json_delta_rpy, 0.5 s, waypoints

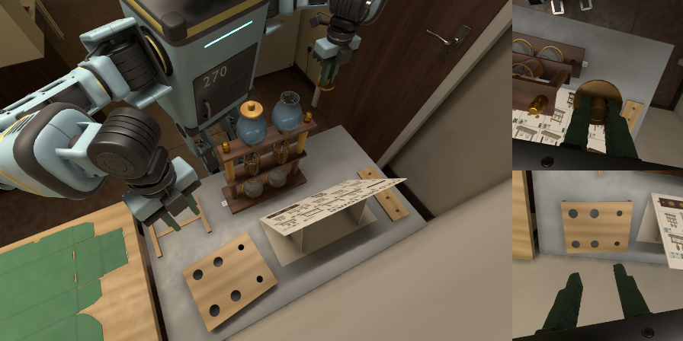R 397 -389 1156, 17 0 -99, 1 100 0, 36. L 351 170 1145, 1 0 -100, 35 94 0, 16. Base. Camera 612 -408 1604, -36 37 -86, 72 69 0

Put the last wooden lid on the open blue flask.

{"right": {"position": {"x": 0.0, "y": 0.0, "z": 0.1}}, "left": {"position": {"x": 0.7, "y": -62.5, "z": 89.8}, "rotation": {"roll": -0.2, "pitch": 0.1, "yaw": 0.0}, "grip": 0.00}, "base": {"forward": -0.1, "left": -0.1, "turn_left": 0.0}}
